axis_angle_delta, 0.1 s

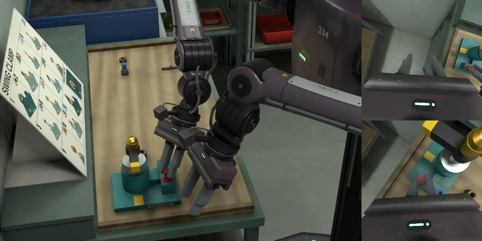R 515 11 85, 44 24 -87, 47 -88 0, 16. L 536 229 188, 46 0 -89, 0 -100 0, 45. Base. Camera 833 1047 1010, -26 -77 -58, -94 35 -3

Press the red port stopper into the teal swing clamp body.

right position: 0.0 -0.1 -0.8; rotation: -0.53 0.78 -0.31 0.1; gripper: 0.0
left position: 0.0 0.0 0.0; rotation: 0.94 0.34 -0.07 0.1
base: 0.0 0.0 0.0
